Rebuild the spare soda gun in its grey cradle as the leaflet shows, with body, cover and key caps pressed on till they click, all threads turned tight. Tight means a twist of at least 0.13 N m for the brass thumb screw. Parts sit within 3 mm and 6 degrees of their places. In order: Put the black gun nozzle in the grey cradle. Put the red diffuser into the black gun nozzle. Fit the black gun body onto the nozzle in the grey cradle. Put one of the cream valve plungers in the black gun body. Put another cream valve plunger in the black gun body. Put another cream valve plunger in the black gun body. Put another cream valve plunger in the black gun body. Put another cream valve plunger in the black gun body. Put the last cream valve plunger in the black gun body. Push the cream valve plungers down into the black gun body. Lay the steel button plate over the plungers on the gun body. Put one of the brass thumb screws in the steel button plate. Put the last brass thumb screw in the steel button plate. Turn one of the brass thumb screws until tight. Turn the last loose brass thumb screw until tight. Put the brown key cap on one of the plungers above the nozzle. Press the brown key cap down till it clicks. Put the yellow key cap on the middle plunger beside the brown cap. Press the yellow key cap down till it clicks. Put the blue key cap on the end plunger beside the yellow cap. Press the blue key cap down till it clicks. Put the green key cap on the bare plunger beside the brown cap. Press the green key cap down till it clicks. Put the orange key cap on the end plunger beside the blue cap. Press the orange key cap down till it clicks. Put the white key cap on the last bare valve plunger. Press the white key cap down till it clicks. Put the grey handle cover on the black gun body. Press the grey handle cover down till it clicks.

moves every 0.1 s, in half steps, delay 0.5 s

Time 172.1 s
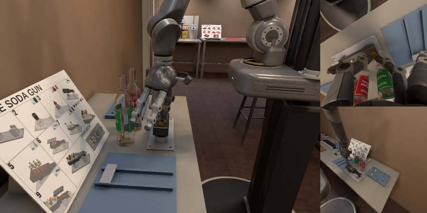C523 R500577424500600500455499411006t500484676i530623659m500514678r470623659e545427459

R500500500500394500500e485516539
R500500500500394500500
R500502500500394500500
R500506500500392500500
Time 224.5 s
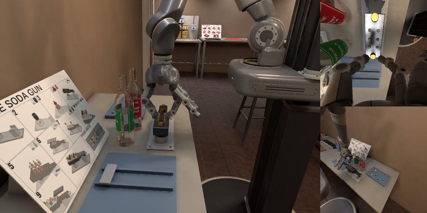C523 R500576426501600500600499495024t500476676i530623658m500523678r470624658e541431472

R500510552500486500500
R502510532502492501500i500503497
R502510515
Rr500504496
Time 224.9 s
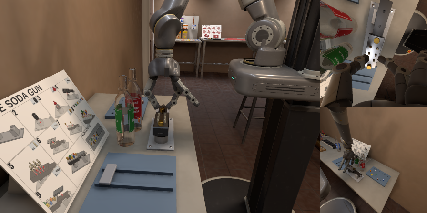C523 R501574442500600500598500517024t500476676i530623659m500523678r470622659e549428481

hold
R500500500
hold
hold
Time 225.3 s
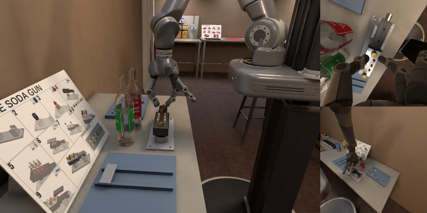C523 R501576451500600500596500527024t500476676i530623659m500523678r470622659e551429487

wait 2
Rt500505500i500502498m500495500r500502498
hold
Rt500505500m500495500
R501502498t500505500m500495500r500503497
Rt500503499m500495498
R500502500t500512495i500500499m500481492r500501499
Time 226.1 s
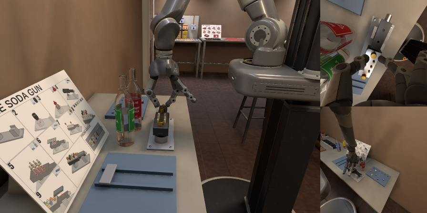C523 R501577452500600500596500527024t500476676i530622659m500523678r470622659e550430487

R500504500498502499500t500504499i500503497m500494498r500504497
R500508500t500511496i500501499m500484493r500501499
R499512502t500497502i500505495m500505503r500504496
R500514500500508500500i500503497m500507504
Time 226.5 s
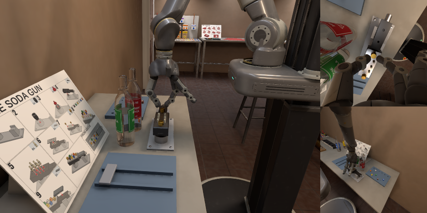C523 R501577452500600500596500527014t500480676i530621660m500518678r470621660e550430487

R500510500500546500500
R500508500501588498500i500503497m500509504
R500508500501606498500i500503497m500510505
R500508500500610500500m500512506
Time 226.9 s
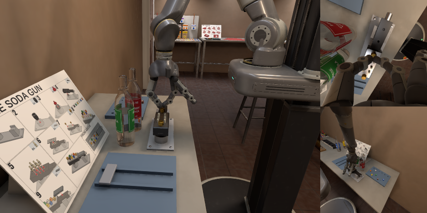C523 R501578451500600499596500526000t500487674i530619662m500507675r470622660e549430487

R501508498500612500500i500505496m500513506
R501508498500616500500m500514507
R501508498500616500500i500505496m500515507
R499508498500616500500i500505496m500517507
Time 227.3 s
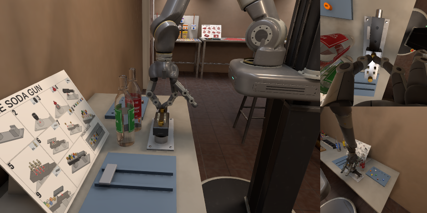C523 R501579451500600500600500492000t500484675i530617663m500507674r470624657e548430484

R499510498501616498500i500504496m500518508
R498508499500612500500m500519508
R498500499500574500500i500504496m500521508
R499492498500528500500m500522508
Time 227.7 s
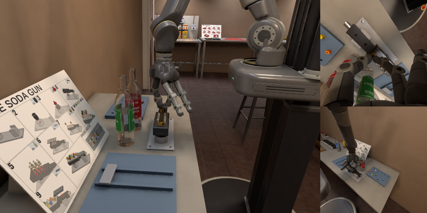C523 R501579452500600500567500426000t500484675i530617663m500508675r470624657e549427476

R499492498500506500500m500520507
Rm500502500
Rm500489496
Rm500487495
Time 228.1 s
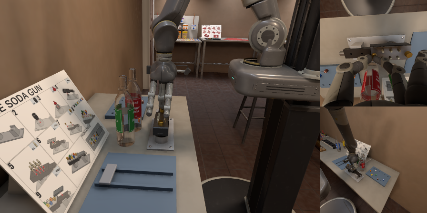C523 R501579452500600500474500403001t500484675i530621660m500508675r470624657e550425468

R500500500500496500500m500491497
R500498500500460500500
R500498500500414500500
R500500500500390500500
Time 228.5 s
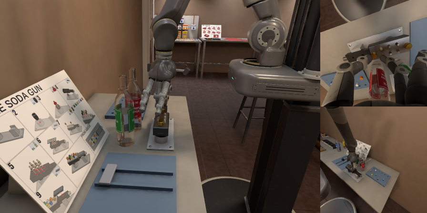C523 R501577451500600500462500407021t500484675i530621660m500528683r470624657e551425467

R500500500500386500500i500505496
R500500500500388500500
R499500502500390500500i500503497
R499500502498392499500
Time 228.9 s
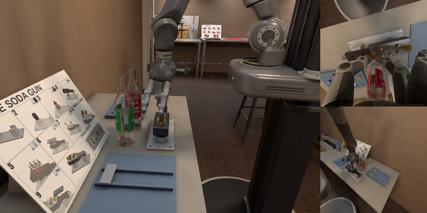C523 R501577451500600500475500403008t500484676i530621660m500515678r470624657e551425468

R500500500498392499500
R500502500499390502500
R500506500500388500500
R501512498500418500500
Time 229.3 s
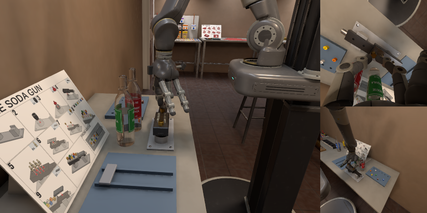C523 R501577451500600500557500418007t500484676i530624657m500515678r470624657e551426475

R500516500500466500500
R501512498500522500500
R500506500500576500500
R500506500500604500500
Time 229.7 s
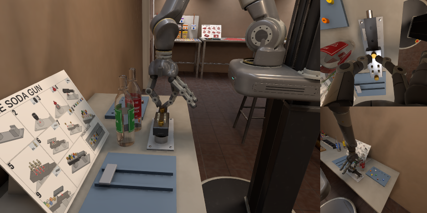C523 R501577452500600500599500489007t500484676i530625656m500515678r470624657e550428483

R500504500500612500500
R498504499500614500500
R498504499500616500500t500500501
R498504499500616500500
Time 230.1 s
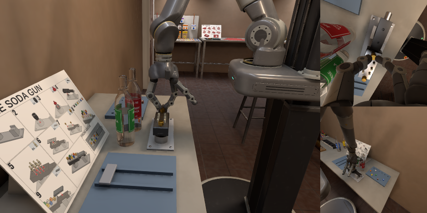C523 R501580451500600500597500524007t500484676i530625656m500514678r470624657e548431486

R498504499500616500500
R498504499500618500500
R498506501500618500500
R499500502500594500500m500499501
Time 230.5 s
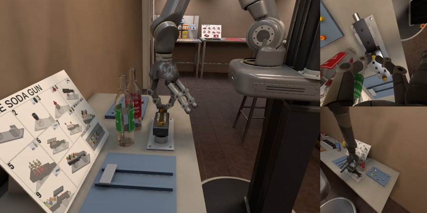C523 R501580451500600500581500441007t500484675i530625656m500514678r470624657e548428478

R499490502500548500500
R500486500t500499500
R500490500
Rt500500499m500500499
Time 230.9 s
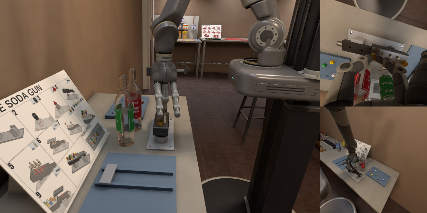C523 R501580451500600500516500401007t500484676i530625656m500514678r470624657e549426471

hold
hold
R500498500500452500500
R500498500500402500500
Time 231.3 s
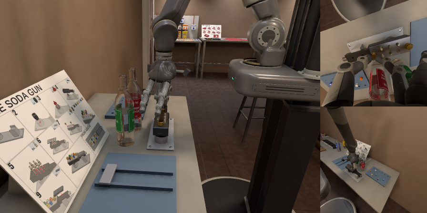C523 R501578451500600500462500407007t500484676i530625656m500514679r470624657e551425467

R499500502500386500500
R500500500500386500500
R500500500500386500500
R500500500500386500500
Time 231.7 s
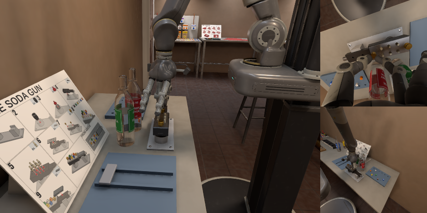C523 R501578451500600500462500407007t500484676i530625656m500514678r470624657e551425467

R498500499500388500500
R500500500500390500500
R500504500499390502500
R500508500500394500500
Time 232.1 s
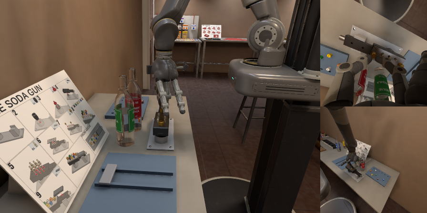C523 R501577451500600500542500409007t500484675i530625656m500514678r470624657e551426473

R500512500500430500500
R500516500500480500500
R500510500500540500500
R500506500500588500500i500499501
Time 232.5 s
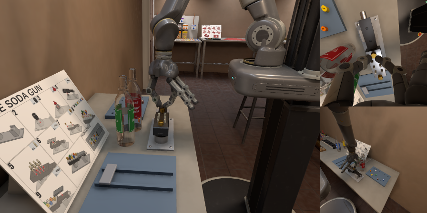C523 R501577451500600500597500475007t500484675i530625656m500514678r470624657e550428481

R498506499500608500500t500504499i500496503m500495499r500497502
R498506499500612500500i500494505r500495505
R498506499500614500500i500493505
R498506501500616500500i500495504r500494505
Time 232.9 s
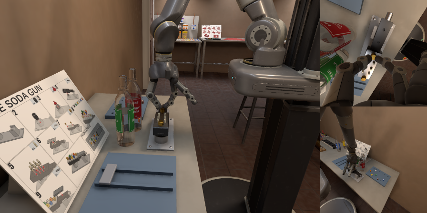C523 R501579451500600500597500526006t500484675i530625656m500513677r470624657e548431486

R498506501500618500500t500504498i500496504m500494498r500498502
R498506501500618500500t500505498i500497503m500493498r500499501
R498506501502616501500i500494504m500492497r500497502
R499504502502616501500t500505498i500497502m500491497r500498502
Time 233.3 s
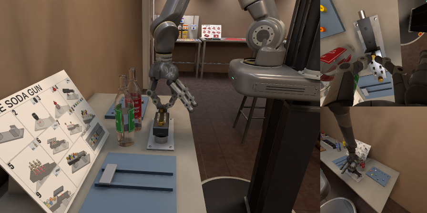C523 R501580451500600500589500454005t500484675i530622659m500513676r470622659e548428479

R499498502500582500500t500506498i500496502m500490497r500498502
R499488504500534500500t500506498i500496503m500489496r500497502
R499486504i500495503m500490496r500498501
Rt500494502i500513490m500504502r500511491
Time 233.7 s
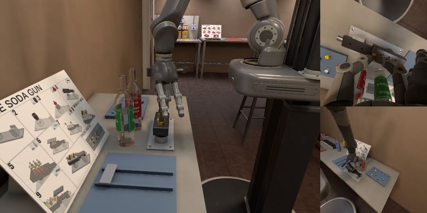C523 R501580451500600499520499402004t500485675i530617664m500512676r470619662e549427472

R500498500500502500500r500516487
Rt500495502r500514488
R500500500500500500500i500505496r500505496
R500500500500464500500r500501499
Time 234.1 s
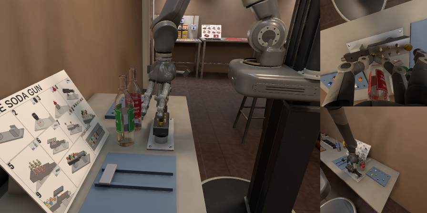C523 R501579451500600500464500407000t500489673i530612667m500510676r470617664e550425467

R500498500500416500500i500501499
R500498500500392500500
R500500500500386500500
R500500500500386500500r500502498
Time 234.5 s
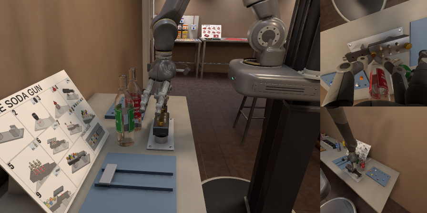C523 R501578451500600500462500407005t500485675i530622659m500513678r470624658e551425467

R500500500500386500500
R500500500500388500500
R500500500498392499500
R500504500498390499500
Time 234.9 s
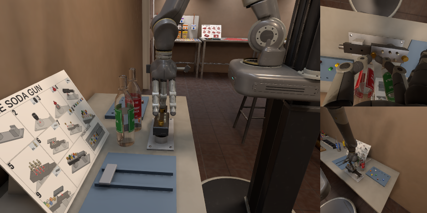C523 R501577451500600500504500400006t500484676i530624657m500514678r470623658e551425471

R499506502499388502500
R500510500499418502500
R501516498500466500500
R500514500500524500500
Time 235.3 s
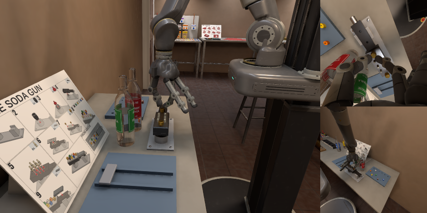C523 R501577451500600500586500449006t500484676i530625657m500514678r470623659e550427478

R498508499500576500500
R498506499500604500500
R498506499500612500500m500502502
R498506499500614500500
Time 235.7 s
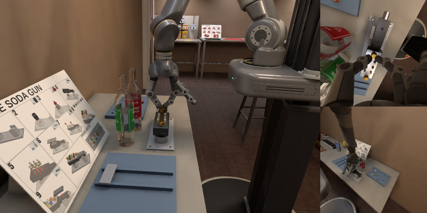C523 R501578452500600500598500519006t500484676i530625657m500514678r470623659e549430486

R498506499500616500500
R498506499500616500500m500503503
R498506501500616500500
R498506501500618500500m500504503
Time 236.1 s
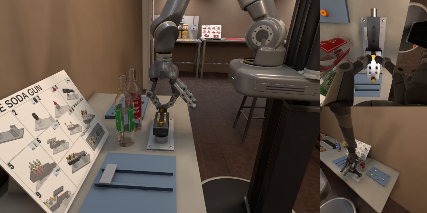C523 R501580451500600500598500480006t500484676i530625657m500513677r470623659e548429482

R499508502502618501500m500504503
R500502500502594501500m500505503
R500492500500548500500t500501500
R499488502m500504502
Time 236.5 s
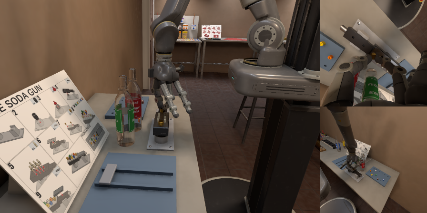C523 R501580451500600499557499418006t500483676i530625657m500512677r470623659e549427474

R499490502m500499499
Rm500498498
Rm500498498
Rm500499499
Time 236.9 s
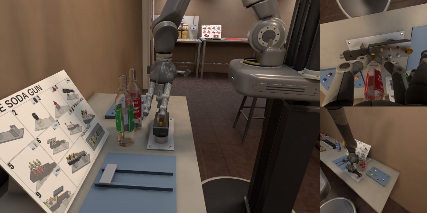C523 R501579451500600500468500405007t500483676i530625657m500514678r470623659e549425467

R500500500500478500500
R500498500500432500500
R500498500500398500500
R500500500500386500500
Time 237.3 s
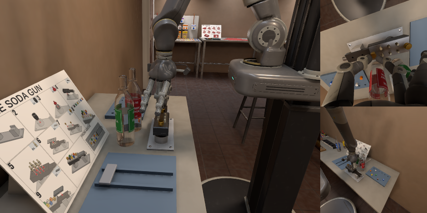C523 R501578451500600500463500407008t500484676i530625657m500515679r470623659e551425466

R500500500500386500500
R500500500500386500500e497506526
R500500500500388500500
R500500500500390500500
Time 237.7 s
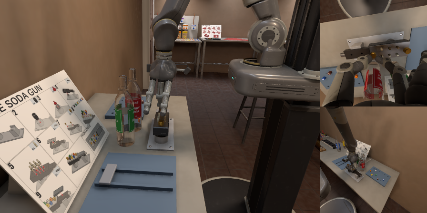C523 R501578451500600500486500401007t500484676i530625657m500514678r470623659e551425468

R500502500500390500500
R500506500500388500500
R500510500500406500500
R500514500499450502500
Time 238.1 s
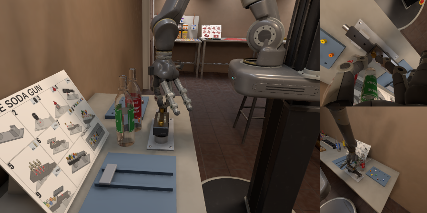C523 R501577451500600500568500427007t500484676i530625657m500514678r470623659e550426475

R500514500500504500500
R500508500500562500500
R498506499500598500500t500499500
R498506499500610500500m500501502
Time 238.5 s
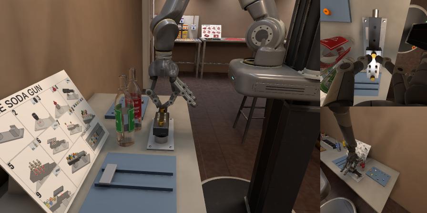C523 R501578451500600500600500505007t500484676i530625657m500514678r470623659e549429483

R498506499500614500500
R498506499500616500500
R498506499500616500500
R498506499500616500500m500502503
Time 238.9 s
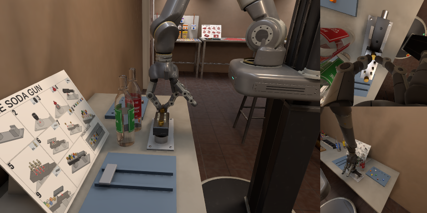C523 R501580451500600500600500507006t500484676i530625657m500514677r470623659e548430483

R498506501500618500500
R499506502502618501500t500501500m500503503
R499504502502606501500m500504503
R499496502500562500500
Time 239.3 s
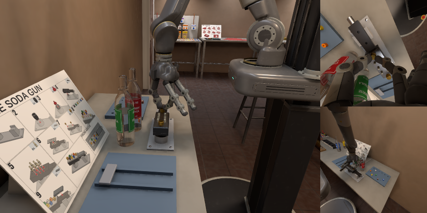C523 R501580451500600500570499429006t500483676i530625657m500513677r470623659e548427475

R499488502500522500500
R500490500m500502500
Rm500499498
hold
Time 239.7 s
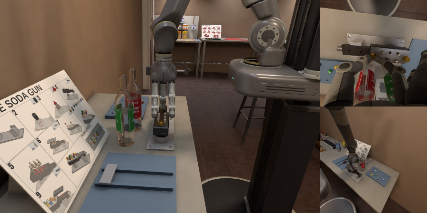C523 R501580451500600499501499400006t500483676i530625657m500512677r470623659e549426468

R499500502
R499498502500488500500
R500498500500446500500
R500500500500404500500
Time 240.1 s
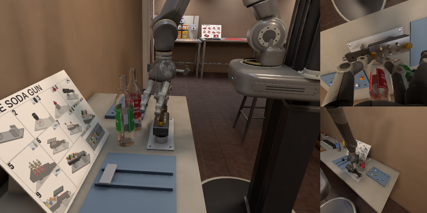C523 R501578452500600500462500407008t500484676i530625657m500516680r470623659e551425465

R500500500500388500500
R500500500500386500500
R500500500500386500500
R500500500500388500500
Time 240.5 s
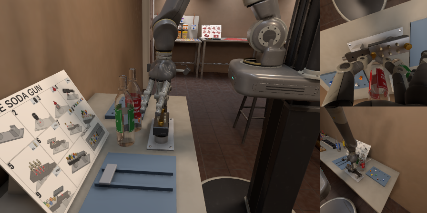C523 R501578451500600500466500406007t500484676i530625657m500514678r470623659e551425466

R500500500500388500500
R500500500500390500500
R500504500500390500500
R500508500500396500500
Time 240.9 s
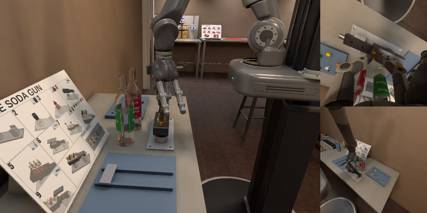C523 R501578451500600500534500406007t500484676i530625657m500514678r470623659e550426472

R500514500498436499500
R500516500498488499500
R500510500500546500500
R498506499502590501500
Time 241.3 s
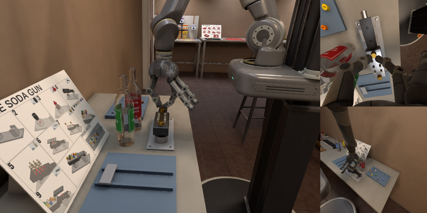C523 R501578451500600500597500477007t500484676i530625657m500514678r470623659e550427480

R498506499500610500500
R500506500500616500500
R500506500500618500500m500501502
R500506500500618500500
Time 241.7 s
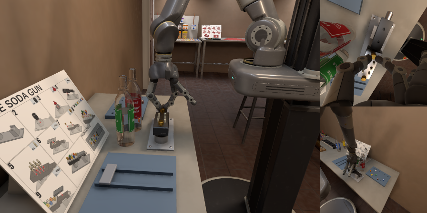C523 R501580451501600499597500525006t500484676i530625657m500514677r470623659e547430485

R499506502500618500500
R500506500500618500500
R500506500501618498500m500502502
R500504500501612498500
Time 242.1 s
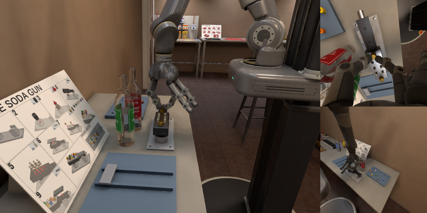C523 R501580451500600500587499451006t500484676i530625657m500514677r470623659e548428478

R500496500502572501500m500502503
R502488501502528501500m500503503
R500488500500506500500
Rm500499499
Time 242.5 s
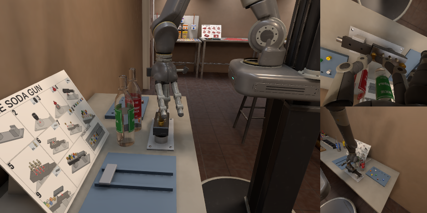C523 R501580451500600499527499404006t500484676i530625657m500513677r470623659e549426470

Rm500498498
R500500500
R502500501500494500500
R499498502500456500500
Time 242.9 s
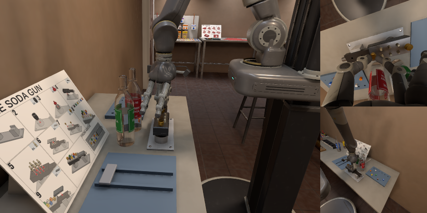C523 R501579451500600500463500407008t500483676i530625657m500515679r470623659e550425465

R499498502500412500500
R500500500500390500500e500504523
R500500500500386500500
R500500500500386500500
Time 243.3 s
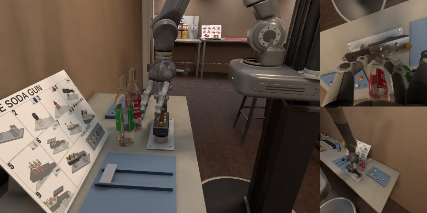C523 R501578451500600500462500407007t500484676i530625657m500514679r470623659e551425465

R500500500500386500500
R500500500500388500500
R500500500500390500500
R500504500498390499500
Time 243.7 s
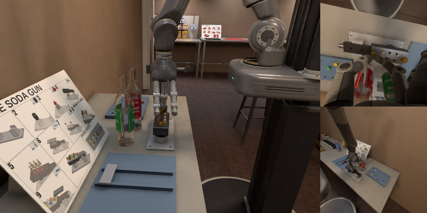C523 R501578451500600500519500402007t500484676i530625657m500514678r470623659e551425469

R500508500498392499500
R498512499499426502500
R500514500500476500500
R501510498500534500500
